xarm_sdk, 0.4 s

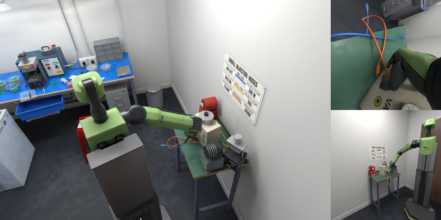R 165 -632 840, -25 -55 -80, 96 -2 -28, 15, tips 17 26 106, 17 68 108, 6 43 74, -10 40 66. Base. Camera -751 49 2131, 69 -33 -65, -49 -87 -7
arm.set_servo_cartesian([164.8, -631.7, 839.8, -160.4, 32.2, 99.5])
arm.set_gripper_position(133)
arm.move_thumb(17.0, 25.6, 106.5)
arm.move_index(17.2, 67.6, 107.6)
arm.move_middle(5.8, 43.5, 73.7)
arm.move_ring(-10.3, 40.0, 65.8)
base.move(0.0, 0.0, 0.0)

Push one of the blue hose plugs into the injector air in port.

arm.set_servo_cartesian([172.4, -627.9, 867.2, -153.3, 35.8, 105.3])
arm.set_gripper_position(127)
arm.move_thumb(17.2, 25.7, 106.5)
arm.move_index(17.3, 66.9, 107.6)
arm.move_middle(5.7, 43.5, 73.9)
arm.move_ring(-10.3, 40.3, 65.4)
